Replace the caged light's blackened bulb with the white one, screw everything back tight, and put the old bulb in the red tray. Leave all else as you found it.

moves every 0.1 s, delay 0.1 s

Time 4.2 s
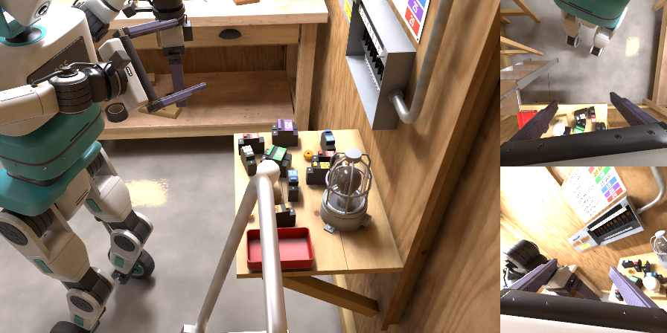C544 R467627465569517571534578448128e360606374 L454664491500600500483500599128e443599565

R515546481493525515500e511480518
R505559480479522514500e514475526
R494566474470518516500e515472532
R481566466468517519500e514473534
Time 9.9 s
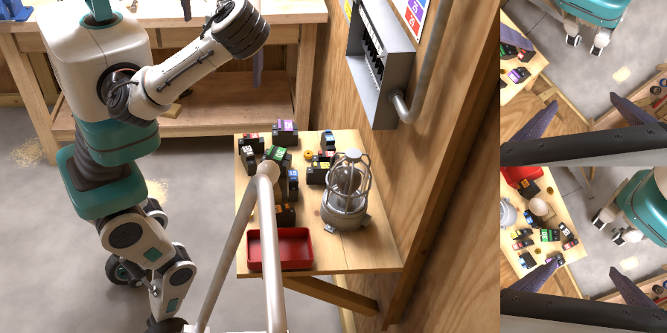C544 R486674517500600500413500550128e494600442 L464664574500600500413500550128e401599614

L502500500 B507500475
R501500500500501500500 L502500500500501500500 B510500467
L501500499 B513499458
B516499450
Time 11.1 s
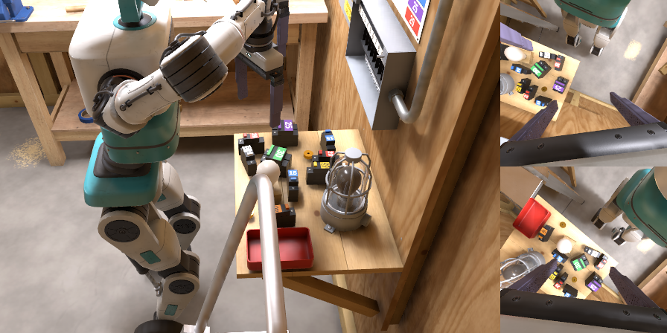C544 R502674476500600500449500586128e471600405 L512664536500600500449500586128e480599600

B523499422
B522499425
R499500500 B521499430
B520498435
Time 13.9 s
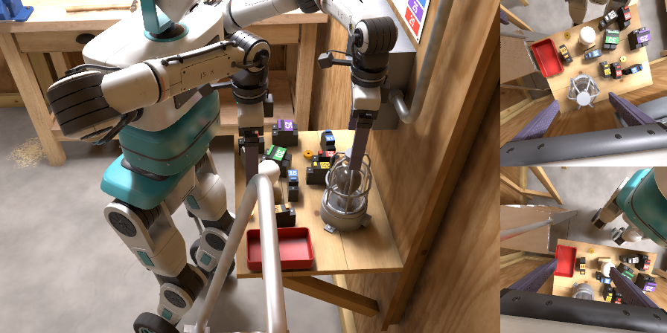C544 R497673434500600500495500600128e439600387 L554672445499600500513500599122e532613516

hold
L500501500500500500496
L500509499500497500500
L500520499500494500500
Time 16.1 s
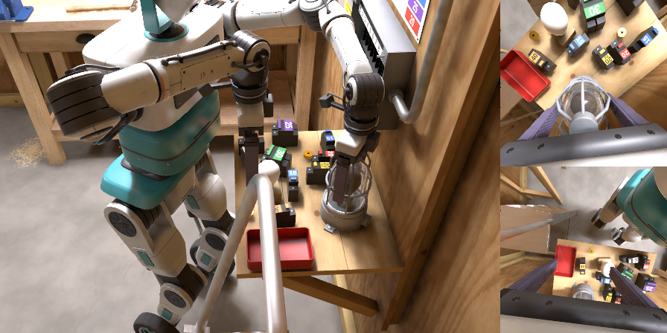C544 R497673434500600500495500600128e439600387 L554701444500600500552500586106e539625517

L499499500500450500500
L499499500500441500500
L499499500500440500500e494489498
L499499500500440500500
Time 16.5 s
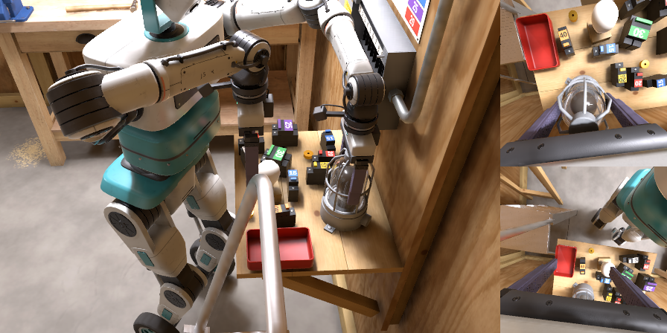C544 R498674434500600500495500600128e439600387 L554701444500600500474500596105e537622516

L500499499500440500500
L500499499500441500500
L500499499500442500500e493490496
L500499499500442500500
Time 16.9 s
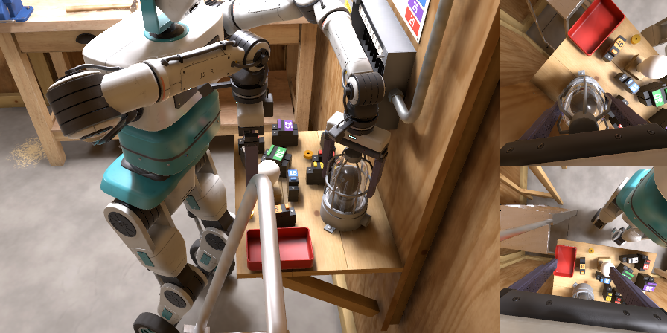C544 R497673434500600500495500600128e439600387 L554701444500600500413500549105e536619516

L500499499500445500510
L500499499500466500500
L500499499500488500500
hold
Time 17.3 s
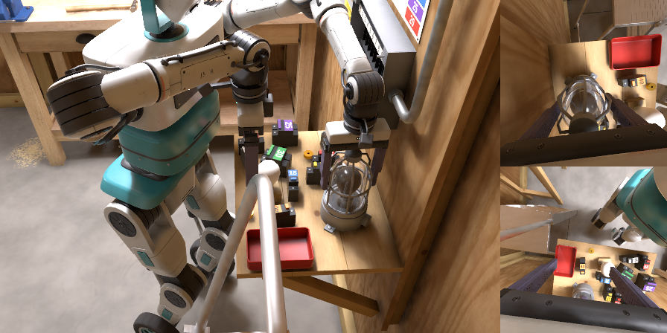C544 R497673434500600500495500600128e439600387 L554701444500600499401500488112e533616514

L500500501501505500500
L500501501501526500500
L500501500500547500500e505506502
L501500500500557500500
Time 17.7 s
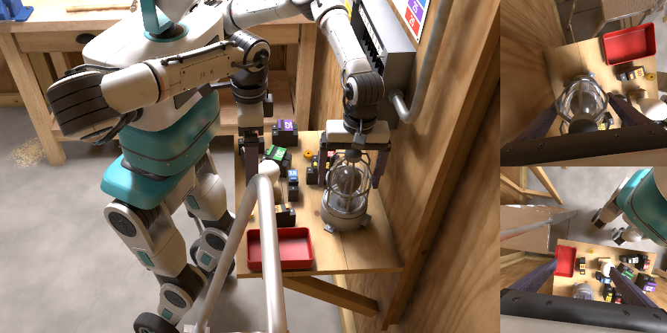C544 R497673434500600500495500600128e439600387 L554701444500600500401500514115e534617514

L500500500500559500500
L500501500500559500500
L500500501500558500500e505507503
L500500500500558500500
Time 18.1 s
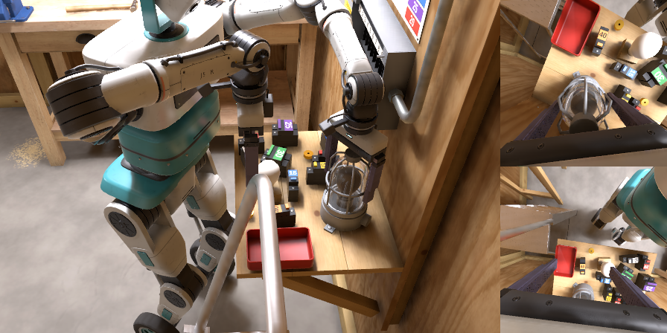C544 R497673434500600500495500600128e439600387 L554701444500600500449500586115e537621516

L500500500500559500500
L500500500500559500500
L500500500500559500500e503506500
L500500500501558500500
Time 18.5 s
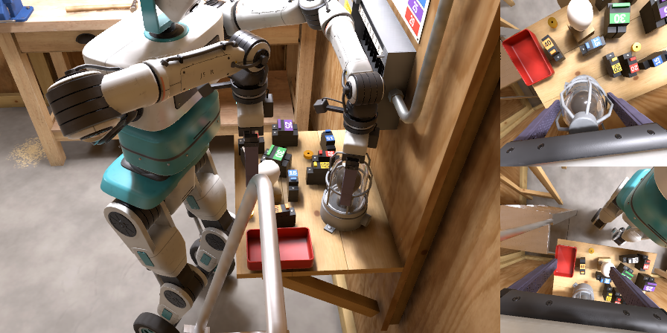C544 R497673434500600500495500600128e439600387 L554701444500600500545500589115e539625517

L500500499500554500479
L499500500500534500500
L500500501500512500500
hold
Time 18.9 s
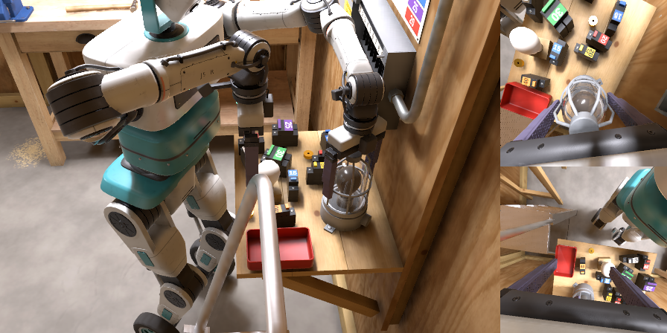C544 R497673434500600500495500600128e439600387 L554701444500600500584500554114e540627518

hold
hold
L500500499500496500500
L500500499500475500500
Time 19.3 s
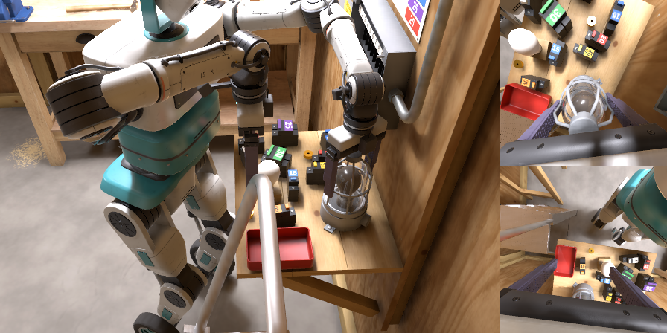C544 R497673434500600500495500600128e439600387 L554701444500600500583500556106e540627518

L500500499500452500500e496492498
L500500499500443500500
L500500500500442500500
L500500500500441500500
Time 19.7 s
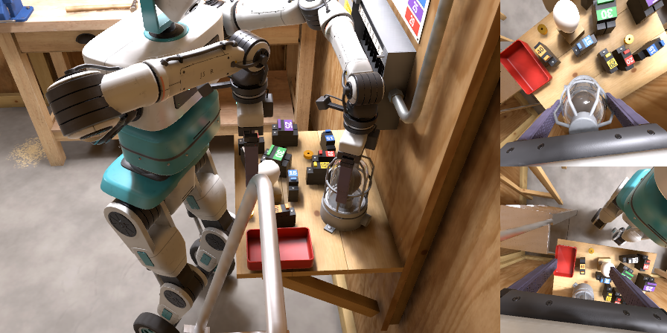C544 R497673434500600500495500600128e439600387 L554701444500600500518500598106e538624517

L500500500500441500500e494490497
L500500500500441500500
L500500500500441500500
L500500500500442500500
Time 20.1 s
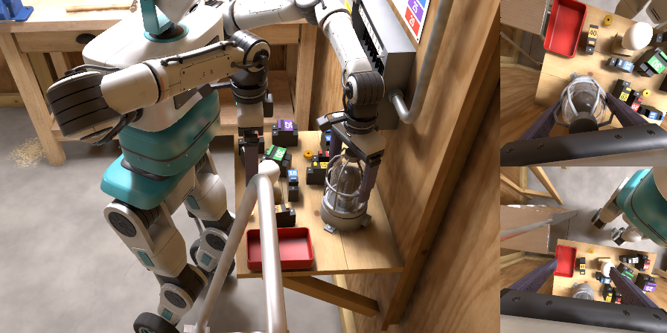C544 R497673434500600500495500600128e439600387 L554700444500600500443500582106e537621516

L500500500500442500500
L500500500500441500500e492489495
L500500500500445500510
L500500500500466500508
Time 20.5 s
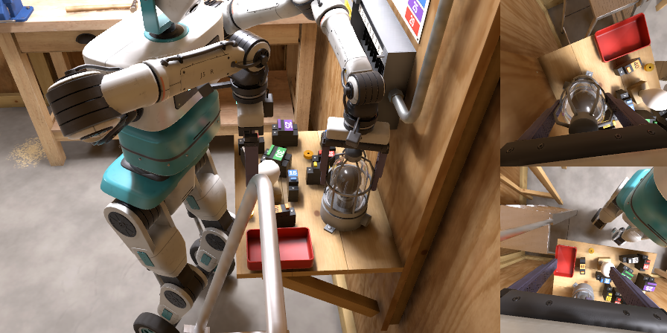C544 R497673434500600500495500600128e439600387 L554700444500600500400500507106e534617515

L500500500500488500500
hold
hold
hold
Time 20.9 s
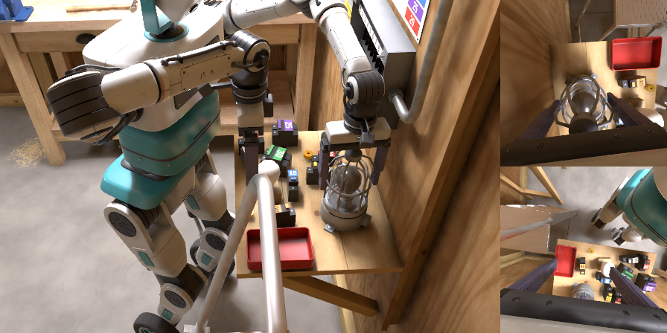C544 R497673434500600500495500600128e439600387 L554700444500600500401500487114e533616514

L500500500500505500500
L500500500500525500500
L500500500500547500500
L500500500500557500500
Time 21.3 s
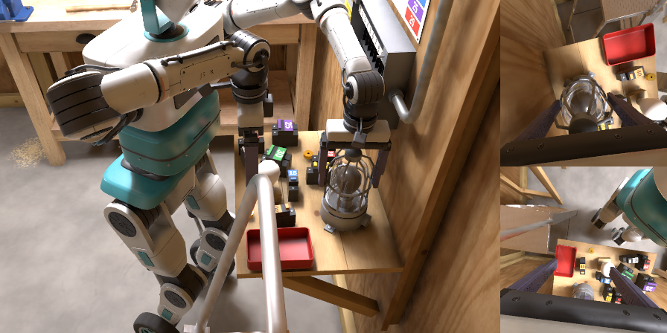C544 R497673434500600500495500600128e439600387 L554700444500600500403500524115e535618515

L500500500500559500500e505507502
L500500500500559500500
L500500500500558500500
L500501500500558500500
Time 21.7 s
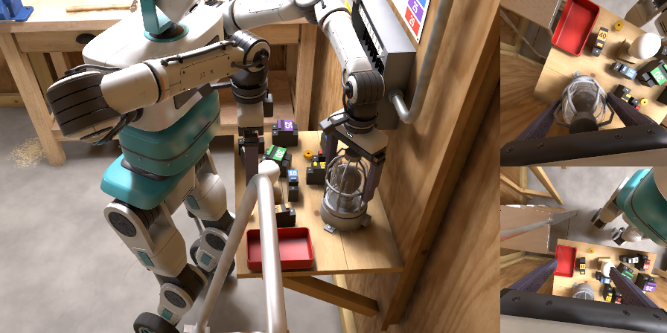C544 R497673434500600500495500600128e439600387 L554700444500600500459500591115e537621517

L500500500500559500500
L500500500500559500500e503506501
L500500500500558500500
L500500500500558500500
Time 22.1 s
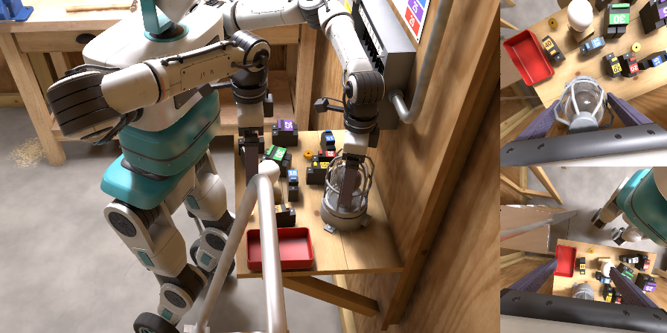C544 R497673434500600500495500600128e439600387 L554700444500600500535500594115e539624517

L500500500500555500480
L500500500500534500500
L500500500500511499500
hold
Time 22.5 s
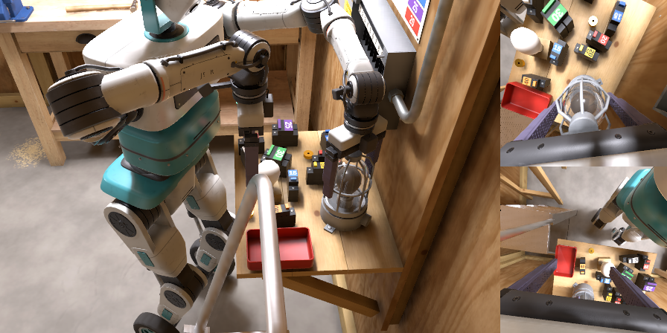C544 R497673434500600500495500600128e439600387 L554700444500600500584500554114e540627518

L500500500500500500500
hold
L500500500500496500500
L500500500500475500500e498495499
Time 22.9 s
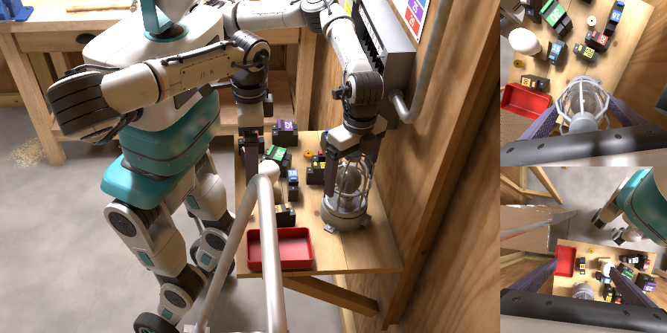C544 R497673434500600500495500600128e439600387 L554700444500600500583500556106e540627518

L500499500500453500500
L500499500500444500500
L500499500500442500500e495491498
L500499500500442500500
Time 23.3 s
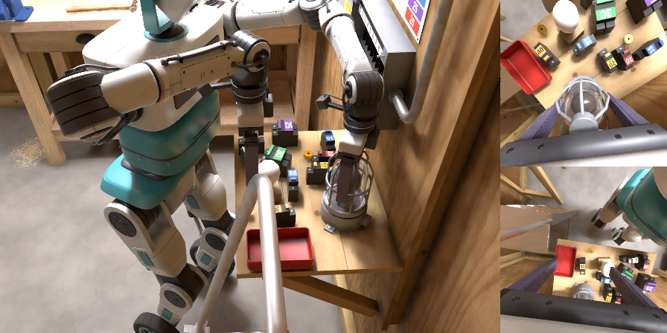C544 R497673434500600500495500600128e439600387 L554700444500600500529500596106e539625517

L500498500500442500500
L500498500500442500500
L500498499500446500500e494490498
L500496500500466500500
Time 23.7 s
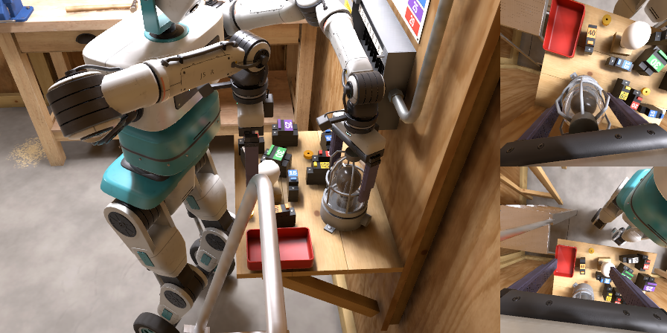C544 R497673434500600500495500600128e439600387 L554700444500600500437500578106e536620516

L500496500
L500498500
hold
hold
L500490500500502500500
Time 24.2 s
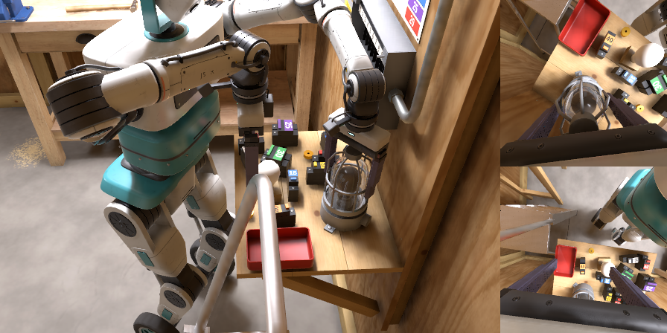C544 R497673434500600500495500600128e439600387 L554699444500600500430500571106e536619516

L500480500500503500500
L500467500500505500500
L500459500500508500500
L500454500500509500500
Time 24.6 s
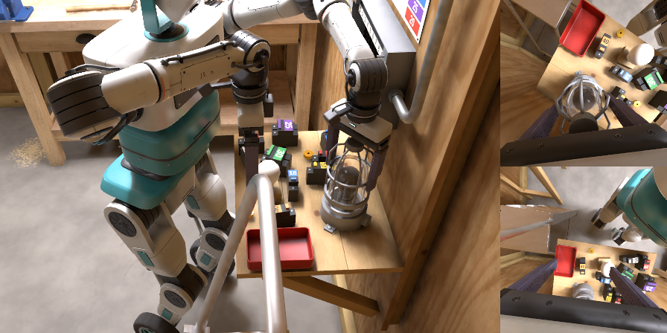C544 R497673434500600500495500600128e439600387 L554688444500600500435500576106e534615516

L499454501500509500500
L498455503500508500500
L497459507500508500500
L493472518500506500500e497481517
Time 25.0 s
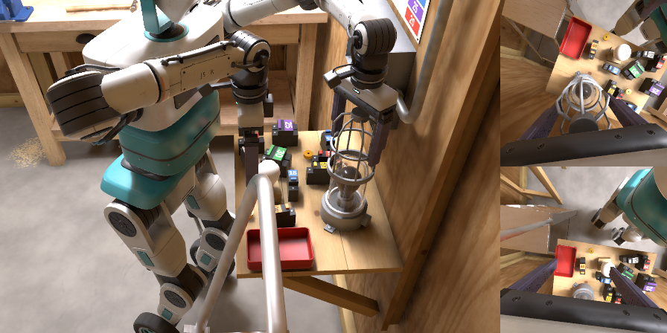C544 R497673434500600500495500600128e439600387 L554670445500600500444500583106e531610516

L489485530500503500500
L484496542
R502500501500501500474 L481502549
R510500502500504500500 L480505552
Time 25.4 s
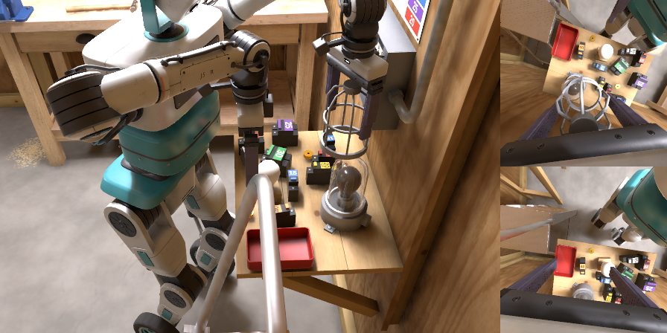C544 R498673434500600500495500600128e439600387 L548663460501600499449501586106e533601537

R521501504500507500500 L480505552501500501500
R536502506500513500500 L480505551e498496551
R549502508500518500500 L480505551e495498550
R556502510500520500500 L481505549e494502547
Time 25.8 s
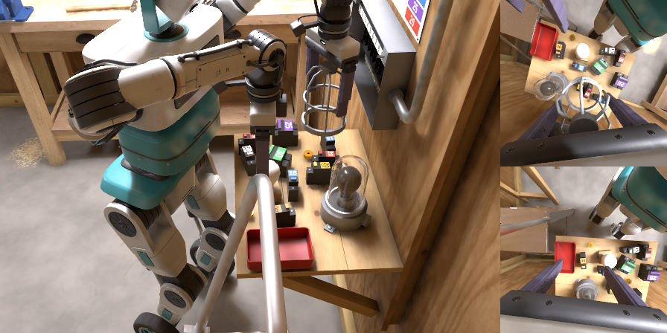C544 R507674435500600500507500600102e447599391 L540665479501600499449501586106e533599555

R559503510499521500500 L483504544
R560503510499522499500 L488503533
R559503510500522499500e541512538 L492502521
R555505509500520499500e539516539 L496501510
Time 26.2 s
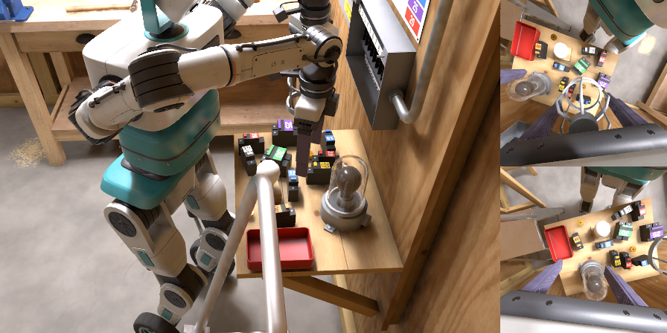C544 R535675441499600500542501591102e471603410 L532667499500600500449501586106e530602575

R549509508500518499500e535522536
R534521505500514499500
R519533503500510498500
R508539500500508498500
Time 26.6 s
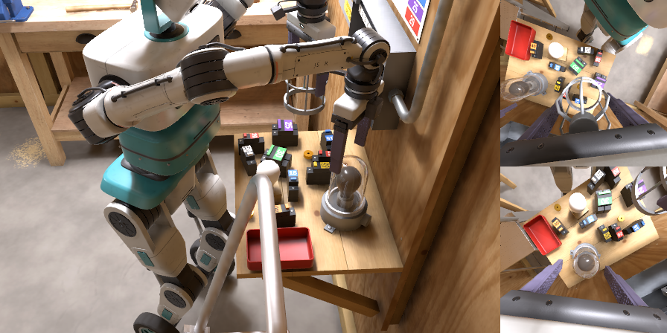C544 R552680444498600500561501579102e482611420 L532667501500600500449500586106e530602576

R502537500500508499493
R500526500499519500500
R500514500499533500500
R500508500500544499500e501503497
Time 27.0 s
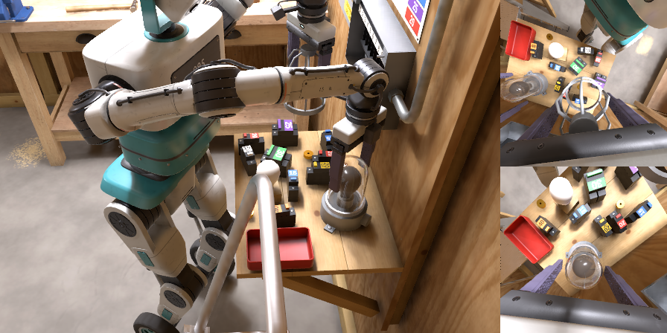C544 R554695444499600500576501566102e485617419 L532667501500600500449500586106e530602576

R500506500500549499500e500504496
R500505500500542500500e500502499
R500503500500530500500e500499501
R500502500500517500500
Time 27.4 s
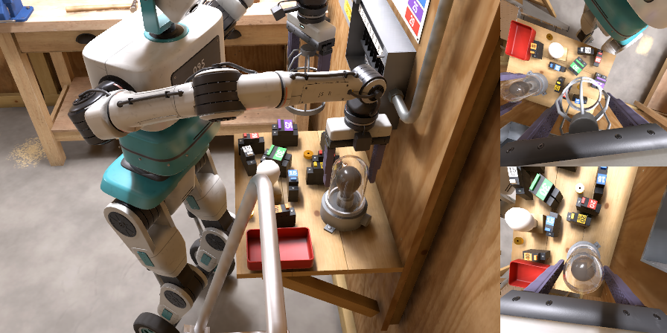C544 R554698444500600500600500505095e485618419 L532667500500600500449500586106e530602576

R499501500500508500478
R500500500
hold
hold
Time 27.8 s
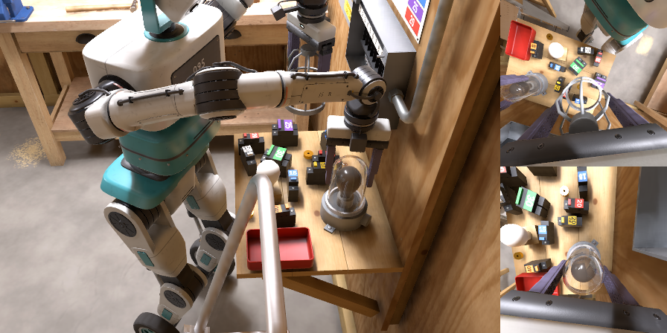C544 R554699444500600500599500489084e485618419 L532667501500600500449500586106e530602576

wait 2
R500500500501476500500
R500499500501451500500
R500499500501441500500
R500499500500440500500e500507494
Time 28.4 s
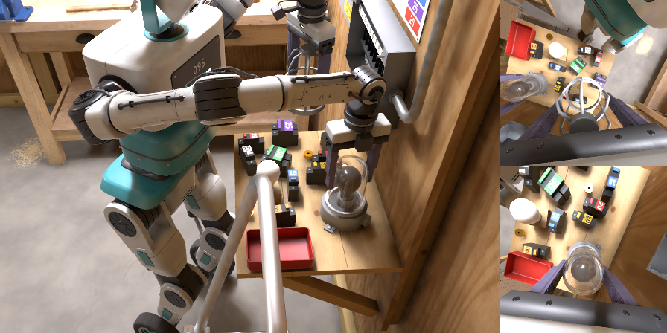C544 R554698444500600500594500535084e485620417 L532667501500600500449500586106e530602576

R500499500500441500500
R500499500500441500500e501506496
R500499500500441500500
R499499500500441500500e502506497
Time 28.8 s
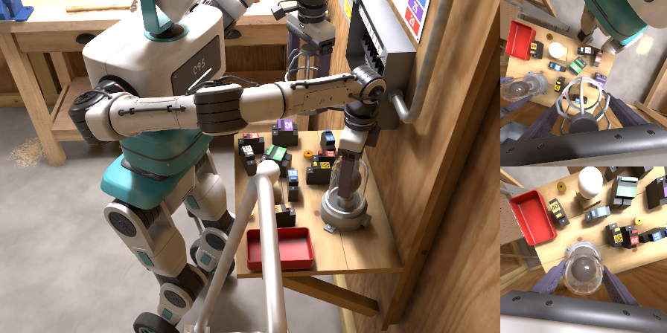C544 R554698444500600500530500595084e486623415 L532667501500600500449500586106e530602576

R499499499500442500500
R499499499500442500500e501505497
R499499499500441500500
R499499499500441500500
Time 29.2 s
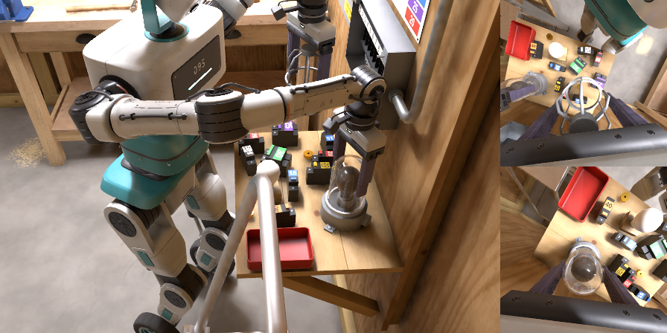C544 R554698444500600500445500583084e486626413 L532667501500600500449500586106e530602576

R500499499500441500500e501504499
R500499499500441500500
R500499499500441500500
R500499498500446500511e501504499
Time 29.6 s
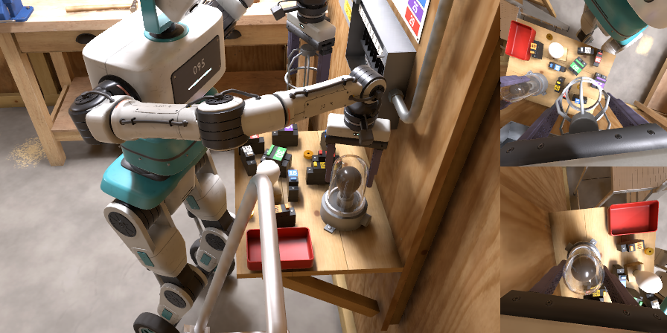C544 R554698444500600500400500508084e486629412 L532667501500600500449500586106e530602576

R500499498500467500500
R500500498500488500500
R500500500
R500500501500504500500
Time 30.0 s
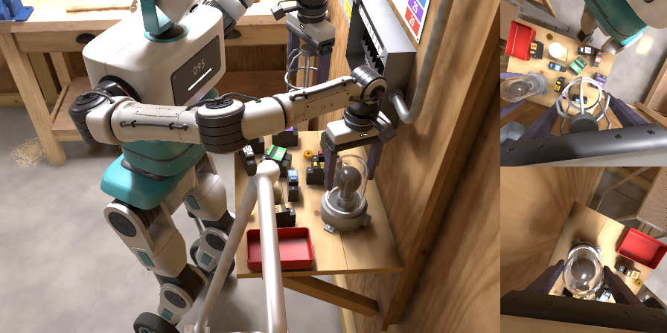C544 R554698444500600500405500467095e486630412 L532667500500600500449500586106e530602576

R500500501500525500500
R500500501500548500500
R500500500500557500500e500493503
R500500500500558500500
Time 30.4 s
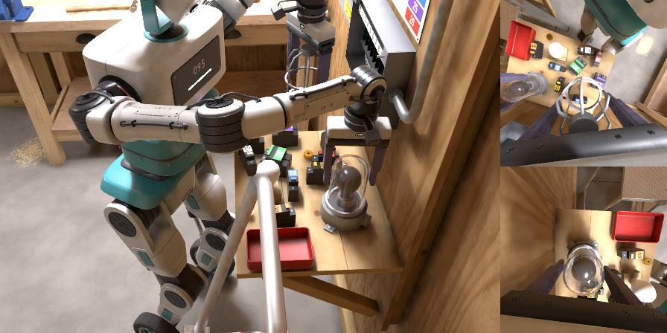C544 R554698444500600500401500515095e486630412 L532667501500600500449500586106e530602576

R499500500500559500500
R499501500500559501500e500494504
R500500500500559501500
R500499501500559500500e499492504
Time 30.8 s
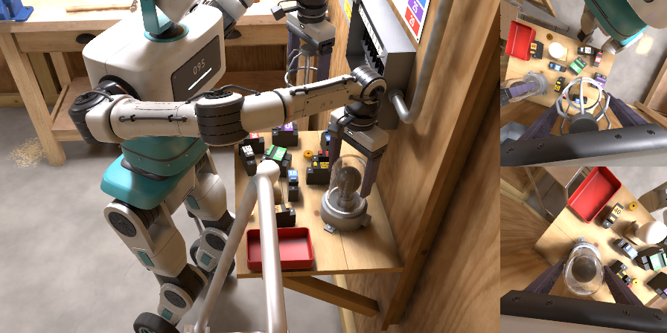C544 R554698444500600500460500592095e486626413 L532667501500600500449500586106e530602576

R500500500500559500500
R500500500500559500500e498493503
R500500500500559500500 L500499500
R500500500500558500500e499492504
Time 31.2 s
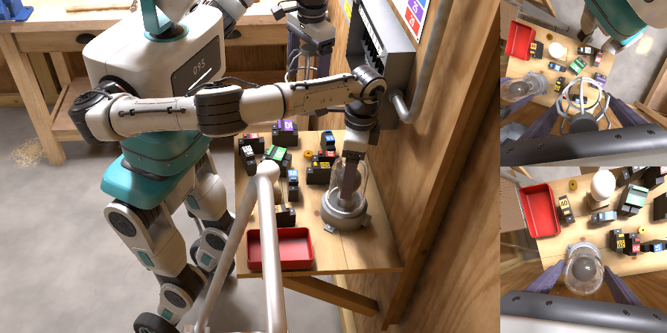C544 R554698444500600500537500593095e486624415 L532667501500600500449500586106e530602576

R500499500500558500500
R500499500500559500500e498491505
R500500500500559500500
R500500500500554500478
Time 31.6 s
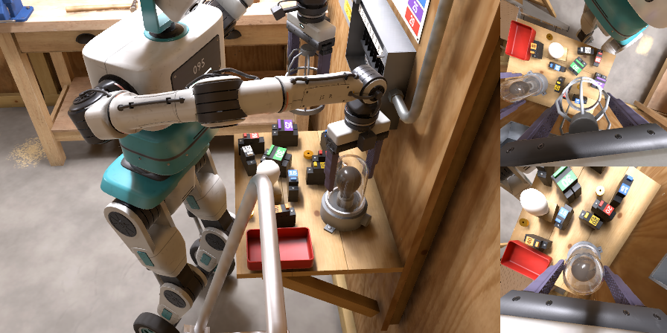C544 R554698444500600500598500518095e485620417 L532667501500600500449500586106e530602576

R500500500500534500500e499495504
R500500500
hold
R500500500500496499500
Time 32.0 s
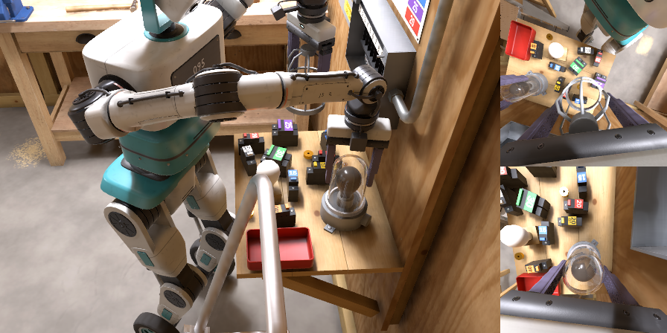C544 R554698444500600500599500488083e485618418 L532667501500600500449500586106e530602576

R500499500500475500500
R500499500500453500500e501506496
R500499500500443500500
R500499500500441500500
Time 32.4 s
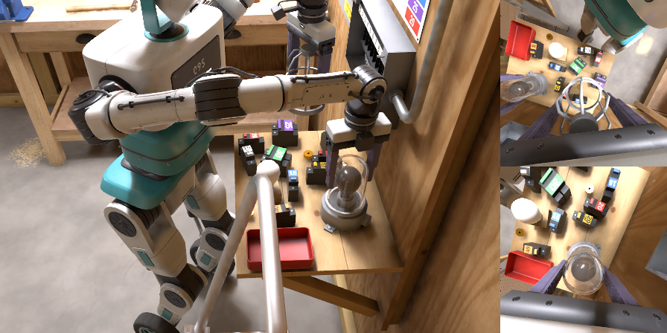C544 R554698444500600500594500535083e485620417 L532667501500600500449500586106e530602576

R500499500500441500500e501506496
R500499500500441500500
R499499500500441500500
R499499500500442500500e500505496
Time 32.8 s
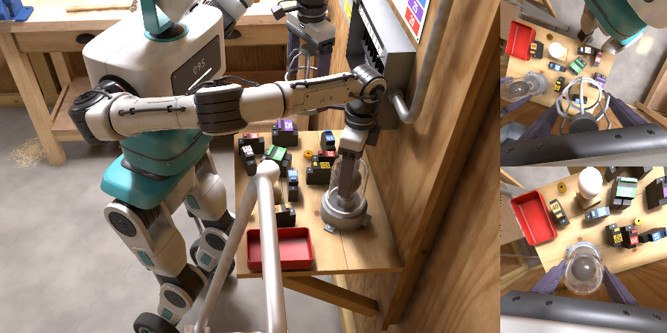C544 R555698444500600500519500598083e486624414 L532667501500600500449500586106e530602576

R499499500500442500500
R499499499500441500500e501506497
R499499499500441500500
R499499499500441500500e501505497
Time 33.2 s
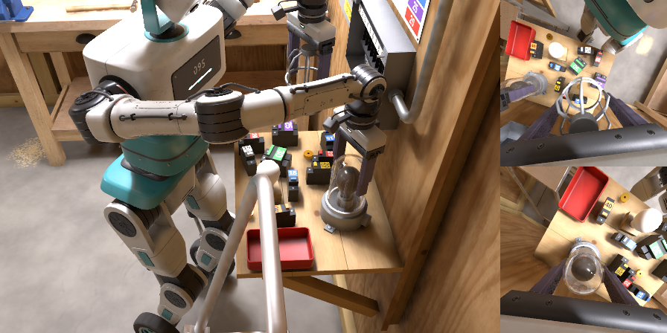C544 R555698444500600500436500577083e486627413 L532667501500600500449500586106e530602576

R499499499500441500500
R499499499500441500500e501504498
R500499498500441500500
R500499498500446500511
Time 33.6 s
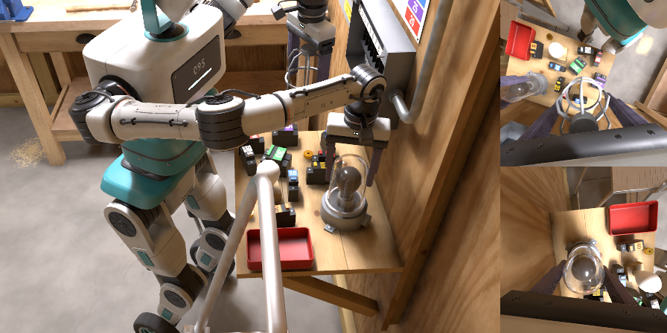C544 R554697445500600500400500508083e486629412 L532667501500600500449500586106e530602576

R500499498500467500500
R500499498500488500500
hold
R500501501500505500500e500496502
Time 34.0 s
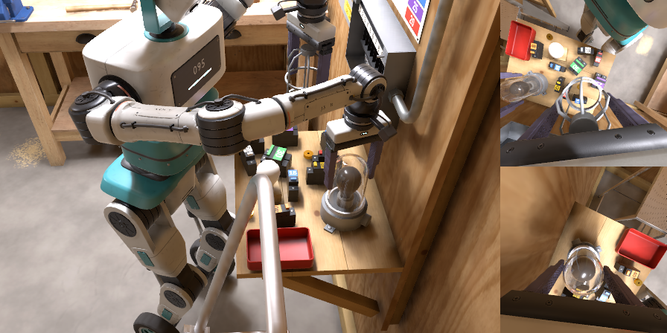C544 R554697444500600500406500467094e486630411 L532667501500600500449500586106e530602576

R500501501500526500500e501495503
R500500501500547500500
R500500500500557500500e500494503
R500500500500558500500
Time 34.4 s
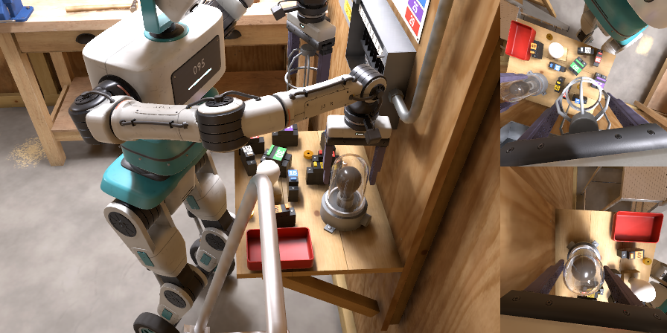C544 R554697444500600500404500526094e486628412 L532667501500600500449500586106e530602576

R500499500500559500500
R500500500500559500500e499494503
R500500500500559500500
R500499500501559500500e500493503
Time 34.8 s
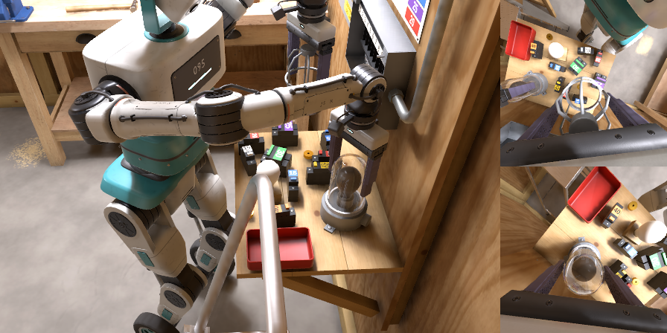C544 R554697444500600499450501587094e486627413 L532667501500600500449500586106e530602576

R499500500501558500500
R500500500500558500500e499492504
R500500500500559500500
R500500501500559500500e499493505
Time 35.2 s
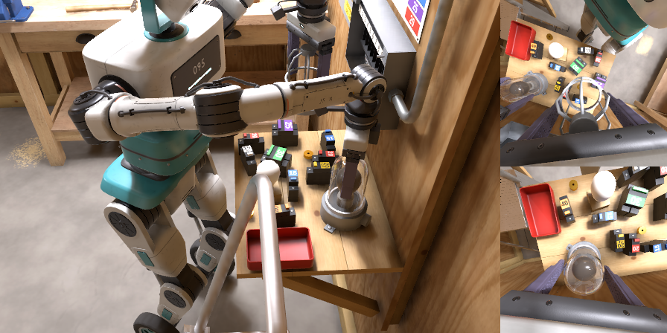C544 R554697444500600500547500588094e485623415 L532667501500600500449500586106e530602576

R499500500500559500500
R500500500500559500500e498492505
R500500500501558500500
R500499500500554500478e499492506
